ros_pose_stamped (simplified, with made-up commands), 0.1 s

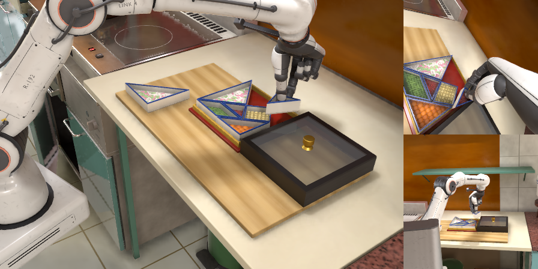R 638 -355 113, -8 -2 -100, 97 25 -8, 0, tips 20 57 176, 33 77 178, 8 76 178, -14 61 80, -31 59 72. Base. Camera -262 -807 709, 63 50 -59, 62 -78 1
pose: {position: {x: 0.6376, y: -0.3553, z: 0.1125}, orientation: {x: -0.612, y: -0.790, z: 0.032, w: 0.024}}
gripper: {position: 0.0000}
thumb: {thumb_x: 0.0204, thumb_y: 0.0572, thumb_z: 0.1763}
index: {index_x: 0.0326, index_y: 0.0768, index_z: 0.1779}
middle: {middle_x: 0.0079, middle_y: 0.0755, middle_z: 0.1778}
ring: {ring_x: -0.0141, ring_y: 0.0607, ring_z: 0.0799}
little: {little_x: -0.0308, little_y: 0.0589, little_z: 0.0724}
base: {forward: 0.0000, left: 0.0000, turn_left: 0.000}

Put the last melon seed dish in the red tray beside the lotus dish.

pose: {position: {x: 0.6486, y: -0.3512, z: 0.1092}, orientation: {x: -0.555, y: -0.831, z: 0.029, w: 0.023}}
thumb: {thumb_x: 0.0208, thumb_y: 0.0774, thumb_z: 0.1690}
index: {index_x: 0.0306, index_y: 0.0664, index_z: 0.1739}
middle: {middle_x: 0.0078, middle_y: 0.0653, middle_z: 0.1725}
ring: {ring_x: -0.0143, ring_y: 0.0611, ring_z: 0.0795}
little: {little_x: -0.0300, little_y: 0.0585, little_z: 0.0728}
base: {forward: -0.0003, left: -0.0001, turn_left: 0.000}
